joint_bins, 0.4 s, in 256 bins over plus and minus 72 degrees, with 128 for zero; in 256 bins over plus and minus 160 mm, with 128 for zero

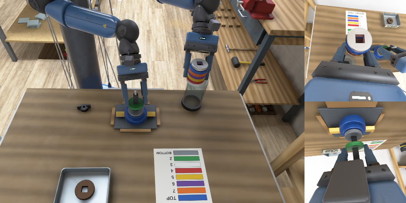R joints -28 7 85 -33 -68 -122, 564 -87 104, 59 -26 -76, 40 92 -1, 52. L joints -3 18 86 31 -70 136, 652 79 203, 49 -51 -71, -71 -70 1, 53. Torso joints 845. Base. Camera 950 -356 653, -49 43 -76, 61 79 6

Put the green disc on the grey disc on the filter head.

128 129 120 126 134 133 196 128 128 128 128 128 128 114 128 128 128 128
